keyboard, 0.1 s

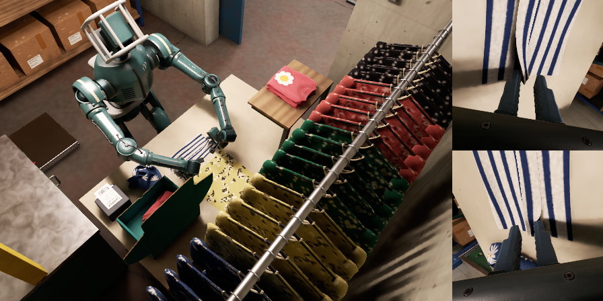R -209 1471 825, -46 79 41, 59 62 -52, 18. L -48 1470 1005, -46 79 41, -60 -62 51, 18. Base. Camera 1501, 2 84 54, 100 -3 0

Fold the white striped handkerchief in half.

R> d2 r4 s2 L> d2 r5 s2
